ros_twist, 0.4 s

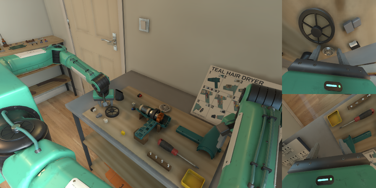R 482 -627 212, -1 0 -100, 33 94 -1, 68. L 520 44 32, 24 24 -94, -71 70 0, 57. Base. Camera 67 -594 651, 63 51 -58, 64 -77 2

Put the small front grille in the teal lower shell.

right_twist: {linear: {x: 0.000, y: 0.000, z: 0.000}, angular: {x: 0.00, y: 0.00, z: 0.00}}
right_gripper: {position: 0.068}
left_twist: {linear: {x: -0.001, y: 0.001, z: -0.007}, angular: {x: 0.00, y: 0.00, z: 0.00}}
left_gripper: {position: 0.057}
cmd_vel: {linear: {x: 0.000, y: 0.000}, angular: {z: 0.000}}
